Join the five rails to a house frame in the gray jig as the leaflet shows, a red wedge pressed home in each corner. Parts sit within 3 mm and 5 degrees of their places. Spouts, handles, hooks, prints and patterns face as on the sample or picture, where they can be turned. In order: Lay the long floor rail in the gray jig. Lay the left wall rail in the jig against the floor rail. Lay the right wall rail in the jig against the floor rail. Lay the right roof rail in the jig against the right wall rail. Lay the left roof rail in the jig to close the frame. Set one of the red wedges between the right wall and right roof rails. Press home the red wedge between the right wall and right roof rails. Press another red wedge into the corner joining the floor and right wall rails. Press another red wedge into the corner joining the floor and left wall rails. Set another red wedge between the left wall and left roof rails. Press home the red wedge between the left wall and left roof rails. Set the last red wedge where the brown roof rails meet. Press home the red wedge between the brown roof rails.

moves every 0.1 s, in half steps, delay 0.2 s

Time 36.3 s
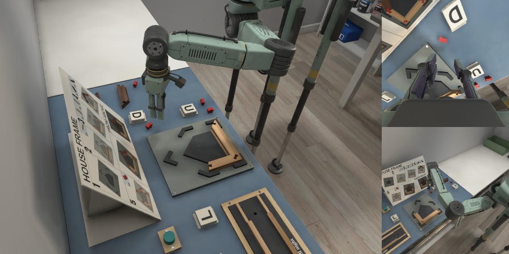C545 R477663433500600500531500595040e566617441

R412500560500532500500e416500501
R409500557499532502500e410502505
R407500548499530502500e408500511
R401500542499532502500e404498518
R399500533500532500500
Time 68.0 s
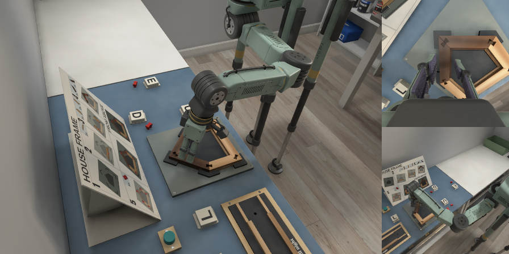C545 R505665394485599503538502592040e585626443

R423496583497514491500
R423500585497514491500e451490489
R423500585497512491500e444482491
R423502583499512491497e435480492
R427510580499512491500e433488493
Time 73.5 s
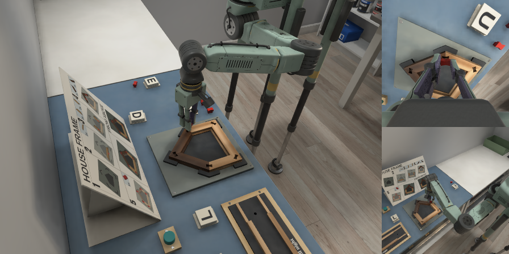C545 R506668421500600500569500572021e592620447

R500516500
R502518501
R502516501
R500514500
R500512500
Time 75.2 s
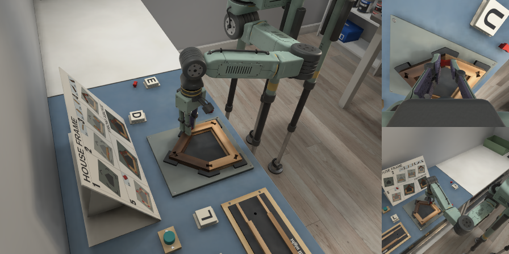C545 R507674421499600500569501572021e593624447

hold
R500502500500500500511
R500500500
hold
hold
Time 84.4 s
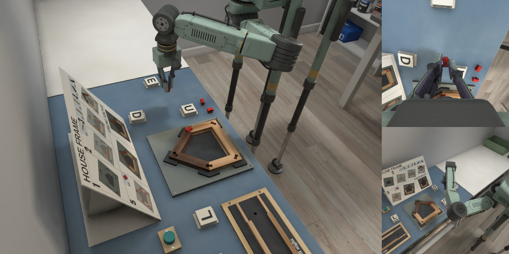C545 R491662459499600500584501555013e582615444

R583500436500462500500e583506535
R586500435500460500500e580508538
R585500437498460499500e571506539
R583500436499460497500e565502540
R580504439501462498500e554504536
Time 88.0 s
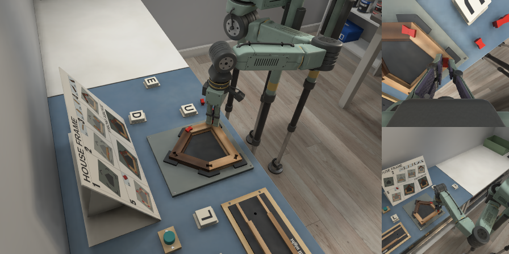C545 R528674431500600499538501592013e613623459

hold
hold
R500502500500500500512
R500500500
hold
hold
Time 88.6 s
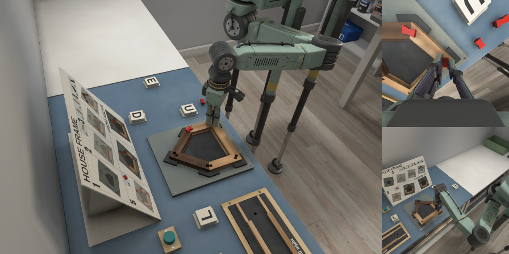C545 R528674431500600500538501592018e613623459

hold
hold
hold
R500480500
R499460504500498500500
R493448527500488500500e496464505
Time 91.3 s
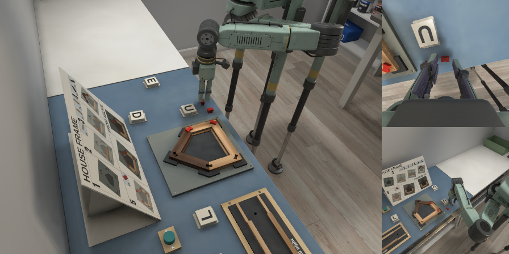C545 R519674465500600500485500599033e610611460

R502522501500498500500e500502500
R501522498
R501516498
R500508500500500500467
R500504500
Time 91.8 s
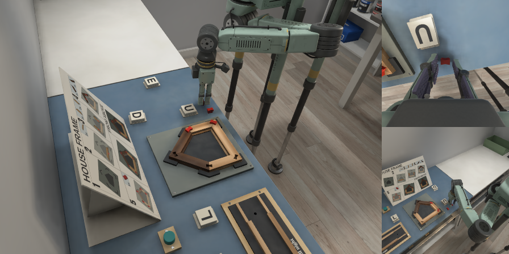C545 R520679465500600500484500599033e610612459

hold
hold
hold
R500482500
R501458498
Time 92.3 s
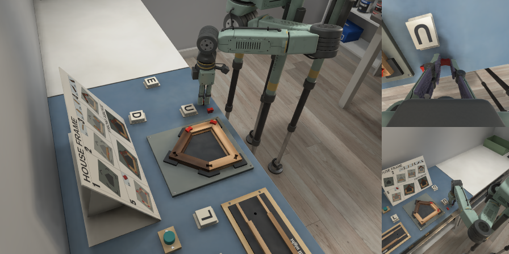C545 R520679465500600500484500599021e610612459

R505432485498504499500
R512422470500508500500e511476518
R521438440500512500500e517492518
R530464413500518500500e519512512
R534488400500522500500e515524505
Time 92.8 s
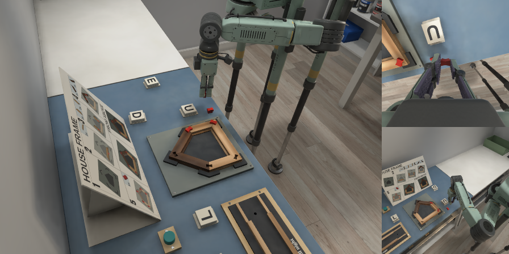C545 R523663456499600500491500600021e612608463

R535498396501522498500e511526499
R538502394498522499500e505524497
R537504396498522499500e502524494
R538502394498522499500e495520490
R536502394498524499500e488516486
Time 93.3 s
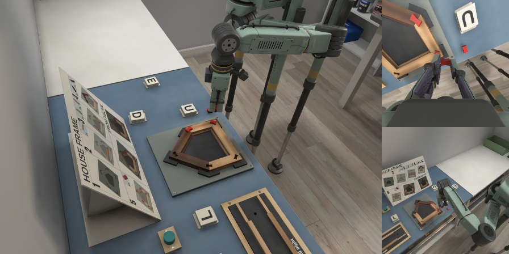C545 R531662432499600501509499600021e615615463

R536502394496524499500e486510485
R535502396496522499500e482506484
R535502396498522499500e477508480
R533506401498520499500e475508479
R525518428498516499500
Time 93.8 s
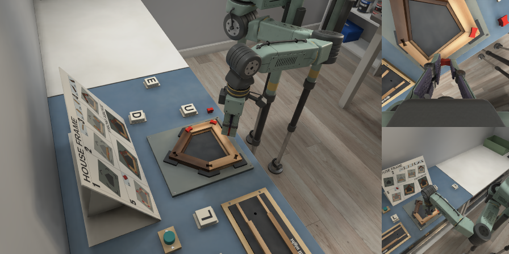C545 R541662402499600501531499595021e611618458

R515530459496510499500
R505530483
R502520492
R498508499500500500500
R500504500
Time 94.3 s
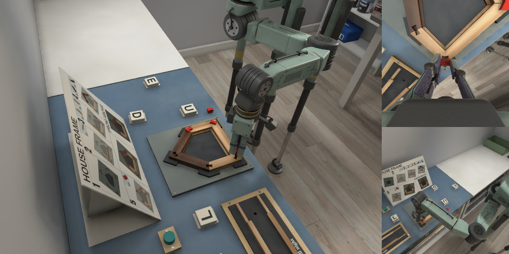C545 R544668394500600500536500593021e608622456

hold
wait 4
R500504500
R500508500
R500512500
R500514500
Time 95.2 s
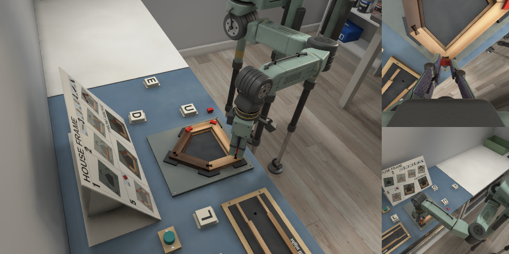C545 R544669394500600500536500593021e608622456

R500516500
R500516500
R500514500
R500512500
hold
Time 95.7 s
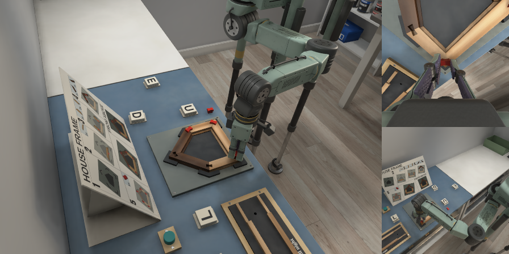C545 R544672394500600500536500593021e609625456

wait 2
R500502500
R500508500
R500518500
R500522500
R500522500
R500516500e500500500
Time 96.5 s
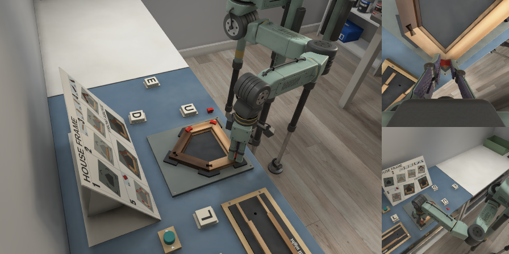C545 R544674394500600499536501593021e609625456

R500508500e500498500
R500504500e500498500
Re500498500
hold
hold
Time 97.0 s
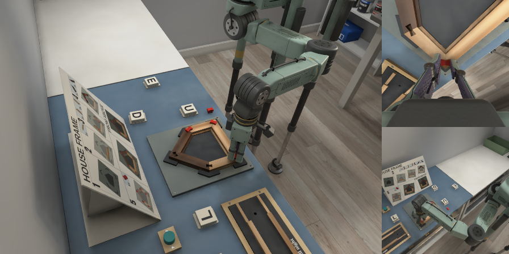C545 R544674394500600500536500593021e609624456

R500502500500500500511
R500500500
hold
hold
hold
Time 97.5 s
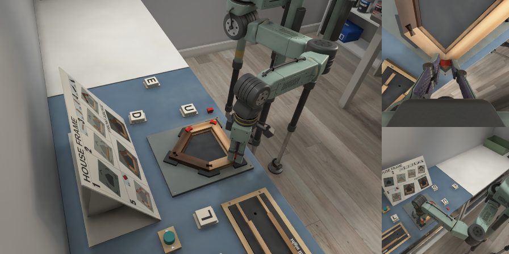C545 R544674394500600500536500593032e609624456

hold
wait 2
R500480500
R498458506500502500500
R490446531500512500500
R484450558500522500500
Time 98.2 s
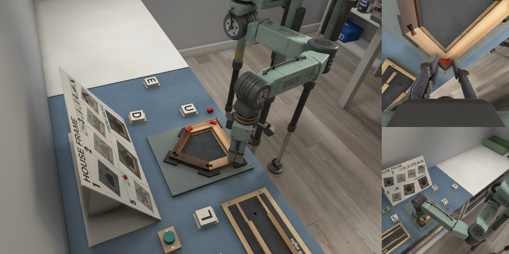C545 R544669394500600500537500593032e609623456

R477468579500530500500e519482519
R473486592500538500500e522484522
R472500594503540499500e523470526
R471502598502540501500e518472523
R471502598502538501500e515486517
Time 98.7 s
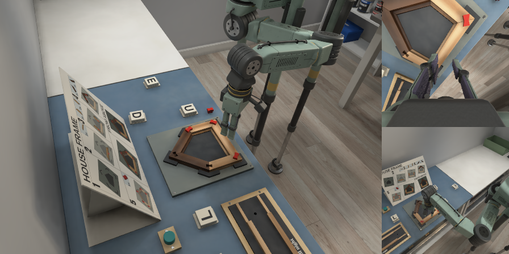C545 R538662414500600499561501579032e614617461

R471500598502538501500e512500510
R469500597502540501500e505504504
R470502595502540501500e502504501
R472510596502540501500e497506497
R474518588502536501500e494512492
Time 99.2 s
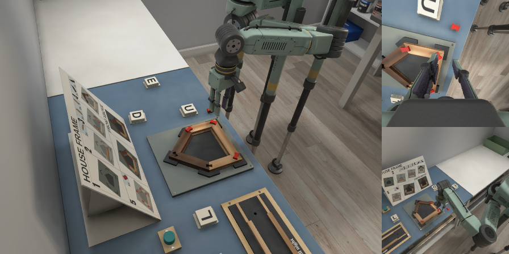C545 R530662440500600499585501553032e617615464

R481534561502524501500e495518490
R490544532502512501500
R496542511
R499530502
R500520500
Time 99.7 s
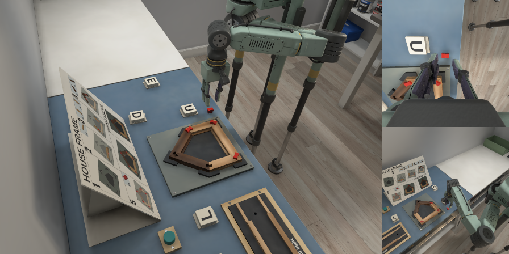C545 R526671453500600500593500537032e616620462

R500512500
R500508500
hold
hold
hold
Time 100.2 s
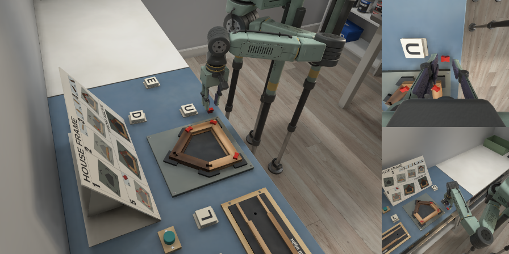C545 R527674453500600500593500537032e616622462

R500508500
R500518500500502500500
R500522500
R500522500
R500516500
R500508500500500500468
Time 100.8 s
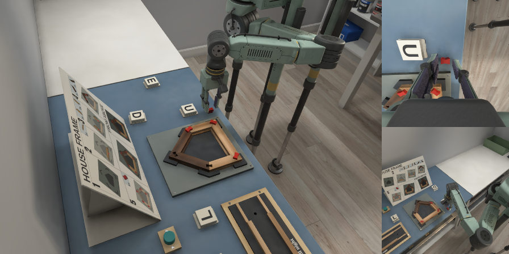C545 R527678453500600500593500536032e616624462

R500504500e499492502
Re499490502
hold
hold
hold
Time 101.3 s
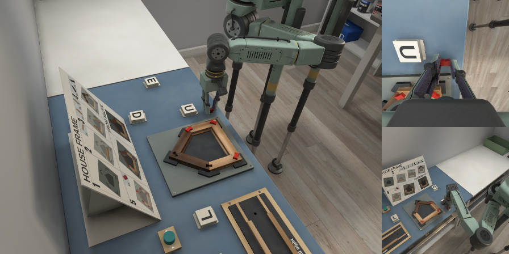C545 R527679453500600500593500536022e616623462

hold
hold
R500482500
R501462498
R499438489
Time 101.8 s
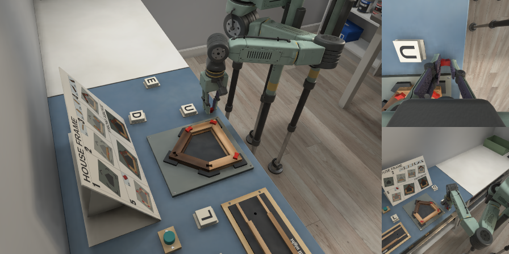C545 R526678453500600500593500536021e616623462

R500426475500504500500
R496438446501508498500e484474491
R494462418501512498500e480484485
R493484403500514500500e473498479
R495496398498516499500e472506476
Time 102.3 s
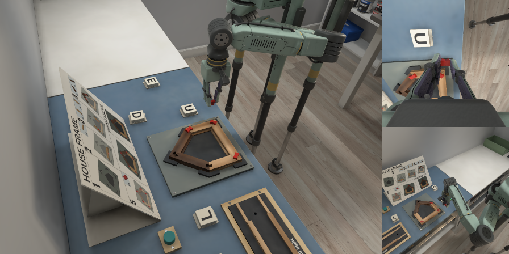C545 R526663440500600501595500530021e613617460

R495500396498516499500e469512473
R495502398498514499500e468508475
R495502398497514501500e462508473
R494500393497516501500e457506472
R493502395498516499500e452502472
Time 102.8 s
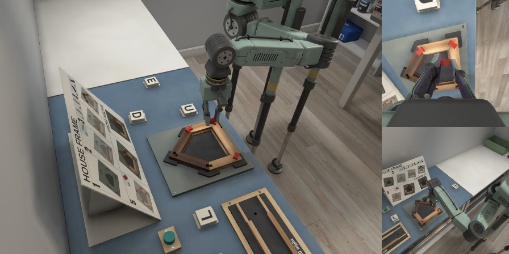C545 R524662416500600501598500518021e604619454

R493502395498516499500e450500474
R494502400496514501500e446500472
R494506406496514501500e445500474
R496518432496510499500
R498530461498506499500
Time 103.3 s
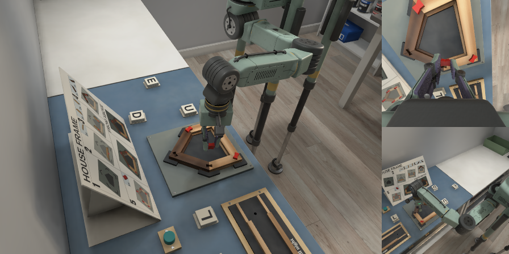C545 R523663390500600501600500505021e591620446

R499528485
R499518496
R500510500
hold
hold
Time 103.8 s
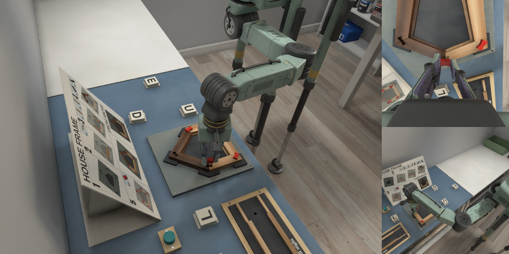C545 R522668385500600500600500502021e588622445

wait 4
R500504500
R500508500500502500500
R500514500
R500516500
R500516500
R500516500
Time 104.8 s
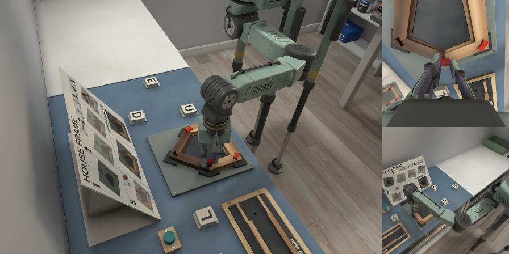C545 R522671385500600500600500501021e588624445

R500514500
R500512500
R500508500
hold
hold
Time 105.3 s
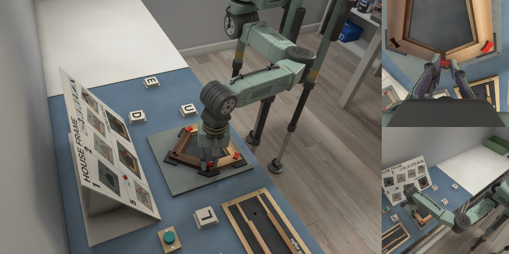C545 R522673385500600500600500501021e589626445

R500514500
R500524500
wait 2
R500516500
R500510500e500498500
R500508500e500498500
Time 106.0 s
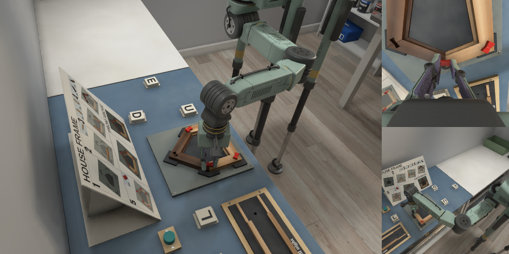C545 R522673385500600499600500501021e589626445

Re500498500
hold
hold
hold
R500520500
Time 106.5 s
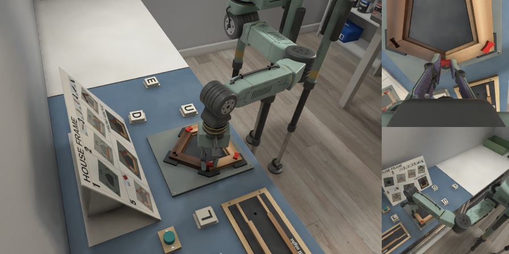C545 R522673385500600500600500501021e589625445

R500528500
R500530500
hold
R500518500
R502506501
R500504500
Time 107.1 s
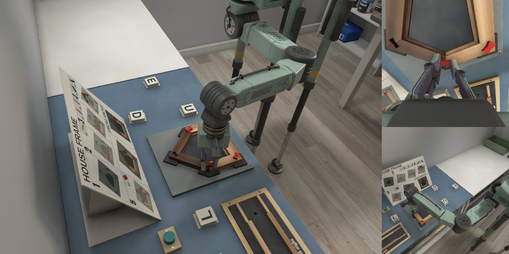C545 R522674385500600500600500501021e589626445

hold
hold
R500502500500500500511
R500500500
hold
hold
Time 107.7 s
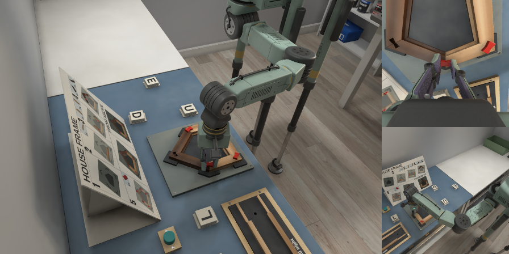C545 R522674385500600500600500501023e589626445

hold
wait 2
R500494500
R500488500
R500486500
R502492501500500500468
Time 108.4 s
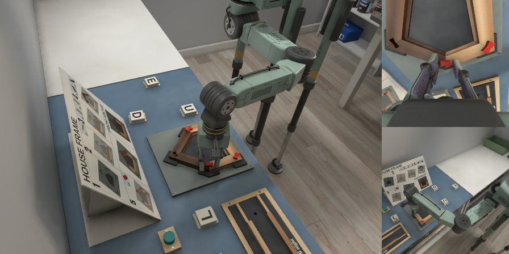C545 R522673385500600500600500501032e589625445

hold
hold
R500502500
R500504500
R500504500
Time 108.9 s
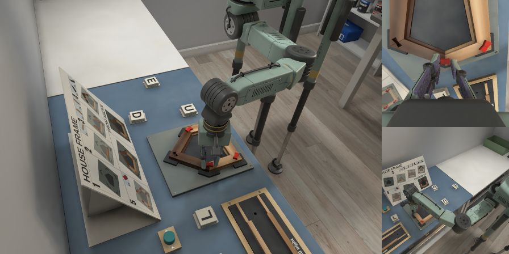C545 R523672385500600500600500501016e589625445

R500504500
R500506500
R500508500
hold
hold
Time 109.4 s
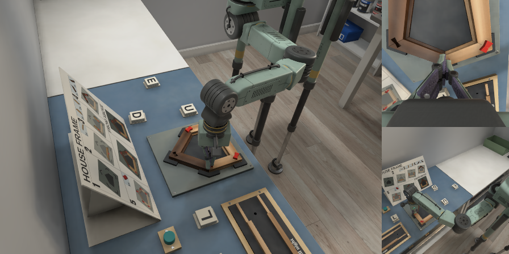C545 R523673385500600500600500501000e589625445

R500512500
R500518500
R500526500
R500532500e504506501
R500534500e504508501
R500530500
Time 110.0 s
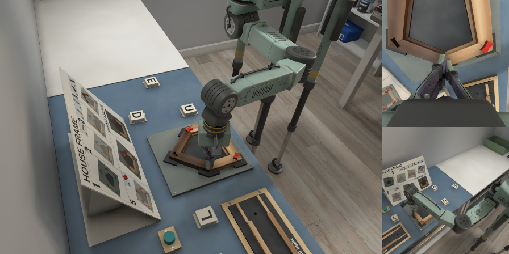C545 R523673385499600499600501501000e589625445

R500518500
R500506500
R500502500
hold
hold
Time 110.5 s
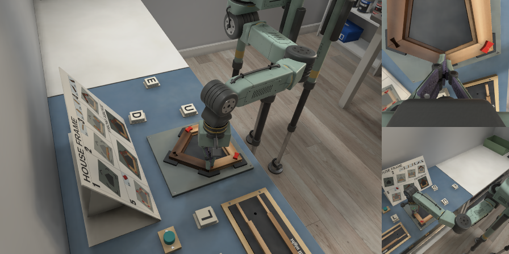C545 R523673385500600500600500501000e589625445

R498482499
R497462503500498500500
R486448519502486501500
R473450533504474499500e489472501
R463468543504466499500e491474501
R460488548504464501510
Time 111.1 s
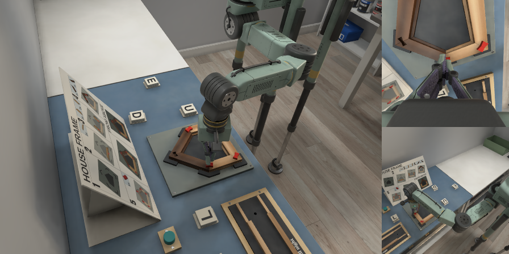C545 R521665387499600501600500508000e587621445

R462500549506462502507
R460500548506460502500
R460500548506462502500e494498498
R462500549506462502504e499494502
R461500551505462504500e496498499
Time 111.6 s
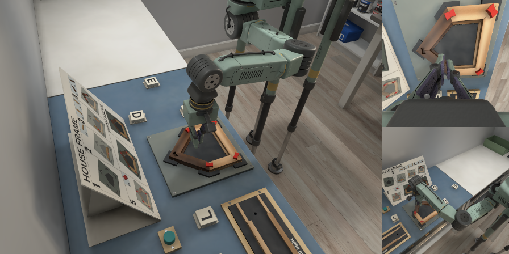C545 R509662401498600504590500543004e586619445

R463502549505462504500e498500499
R462500549505462504500e496498499
R462500549503462503503e494498498
R461500551503462503500e496492501
R462500549505462506500
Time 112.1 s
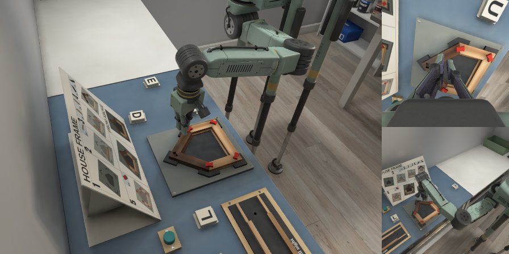C545 R499662414493600506570500571008e585618445

R462500549505460506500
R461500551503460505500
R461500551503462505500e492488499
R461500551503462505503e492486499
R461500551503462505500e490488499
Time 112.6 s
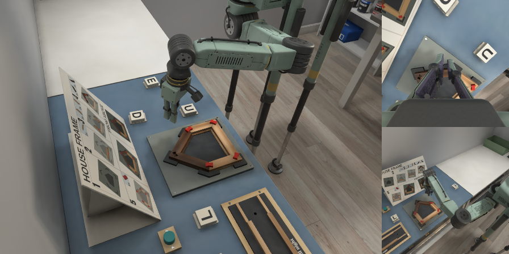C545 R490663426488599505544501590008e584616445

R462500549503462505504e485486500
R462500549503462505500e485484500
R461500551503462505500e481478500
R462500549501462504500
R461500544501462504503
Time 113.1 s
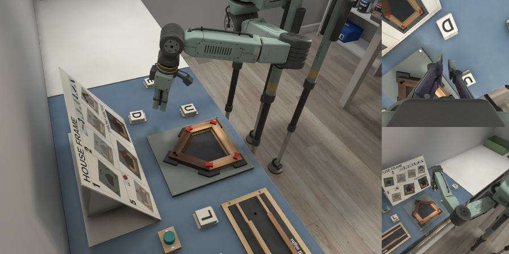C545 R480663439482598502511500599012e580612445

R458500541500462506500
R454500538500460506500
R453500535500460506500
R450500530498462506500
R450500524499462504500e446486498
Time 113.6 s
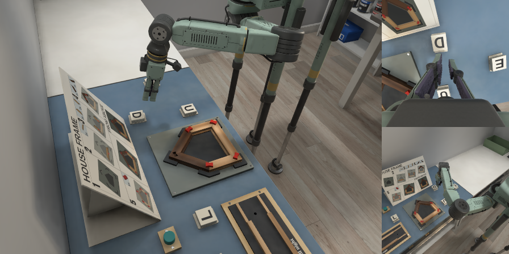C545 R468663451478597494473500596015e571606444

R448500517499462504503e441500494
R445500514498460506500e437510493
R443500509496462505504e433524492
R441500502497462503500
R437500495497462503500
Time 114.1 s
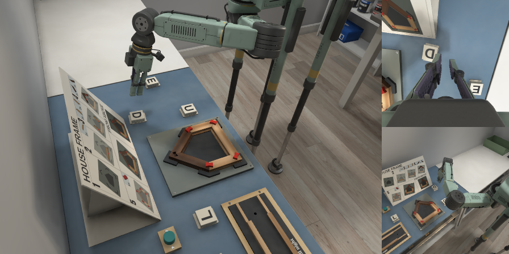C545 R455663455478596485444500583019e555606443

R433500487496462505500
R433500481496462505500
R429500471497462503500e422492520
R425500464495462503503e419494525
R421500458495462503500e416502528
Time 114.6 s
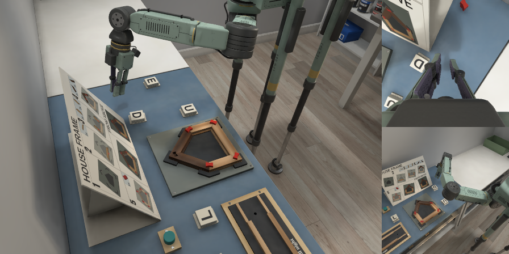C545 R436663451483595475417500556020e534606446

R420500456494462505504e412508533
R420500454495462503500e412512539
R420502454493462502500e405518548
R422516454493462502500e403528553
R429532459495466503500e407536556
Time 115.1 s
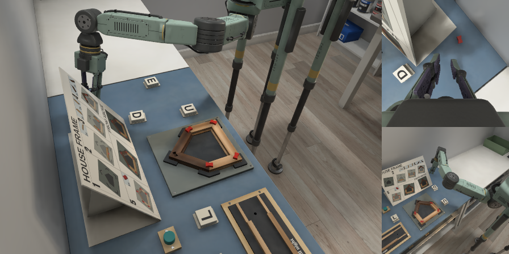C545 R417663441491594468404500528024e510608456

R453544470495478503500
R477548486
R495538494497498501500
R498524499
R500512500
